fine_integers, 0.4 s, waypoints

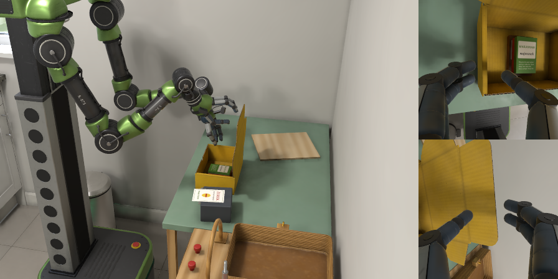R 632 10 1105, 85 34 -41, 44 0 90, 46, tips 0 -32 145, 12 31 147, -12 31 147. L 554 155 906, 40 -21 -89, -9 -98 19, 38, tips 0 28 145, 12 -27 147, -12 -27 147. Base. Camera 885 -1588 1905, -18 85 -49, 98 21 1
63162,1018,110494,14168,17711,12782,4617,0,-3198,14534,1151,3130,14655,-1152,3129,14655,55362,15548,90624,28683,-663,6106,3811,0,2833,14519,1151,-2662,14654,-1151,-2714,14660,0,0,0

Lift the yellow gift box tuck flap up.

64301,1445,110121,14503,17957,12596,4041,0,-2898,14534,1151,2880,14655,-1152,2879,14655,55308,15568,87373,28673,-653,6087,2768,0,2249,14529,1151,-2167,14664,-1152,-2139,14671,-6,-3,-2
